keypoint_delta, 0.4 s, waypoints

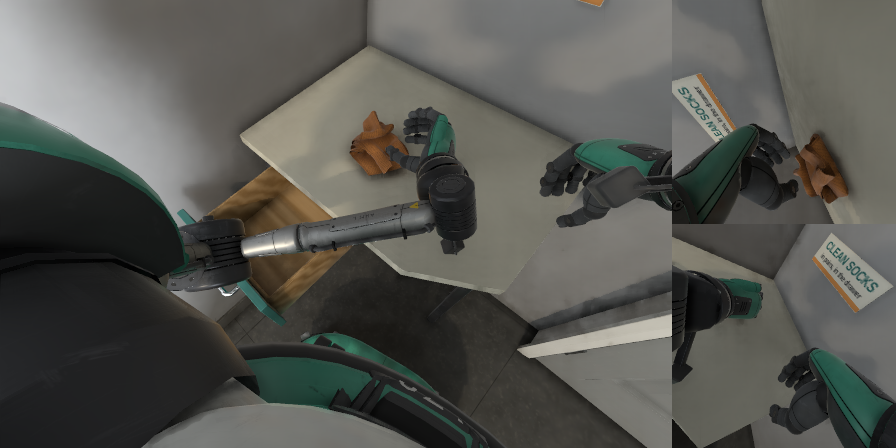R 282 363 219, 0 100 1, -1 -1 100, 33, tips 15 23 124, 21 71 125, 4 71 125, -13 72 122, -28 73 110. L 91 404 383, -58 42 70, -77 -1 -64, 31, tips 15 -24 124, 21 -70 125, 4 -70 125, -12 -71 121, -28 -73 110. Base. Camera 1261, -6 88 48, 100 7 0

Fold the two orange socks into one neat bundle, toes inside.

R500500500500500505500500496t500500500m500500500r500499500l500500500 L489476494510515506543528504t500508500i500492500m500492500r500492500l500493500 B500500500
